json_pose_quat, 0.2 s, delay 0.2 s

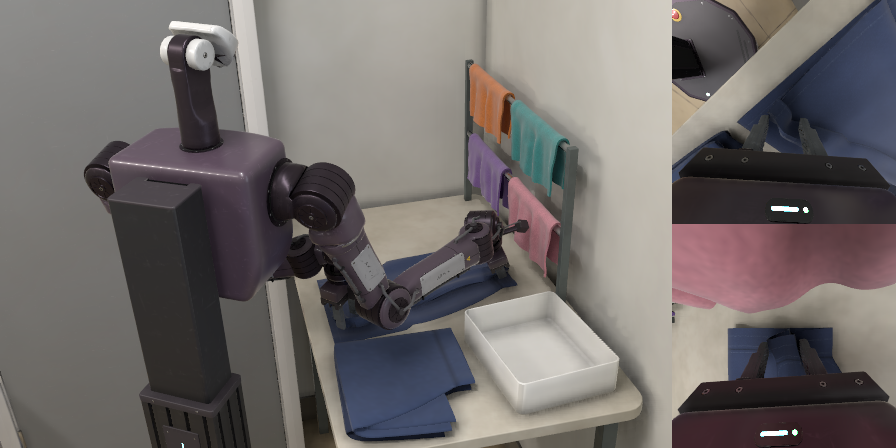R 610 -445 34, 55 -8 -83, -72 -55 -42, 44. L 293 -163 37, 15 0 -99, 96 -22 15, 43. Base. Camera -1073 -763 1081, 80 36 -47, 37 -92 -7
{"right": {"position": [0.610, -0.445, 0.034], "rotation": [0.102, -0.837, 0.464, -0.272], "gripper": 0.044}, "left": {"position": [0.293, -0.163, 0.037], "rotation": [0.049, 0.779, 0.622, 0.058], "gripper": 0.043}, "base": [0.000, 0.000, 0.000]}

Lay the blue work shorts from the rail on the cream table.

{"right": {"rotation": [0.101, -0.837, 0.464, -0.271], "gripper": 0.060}, "left": {"gripper": 0.060}}
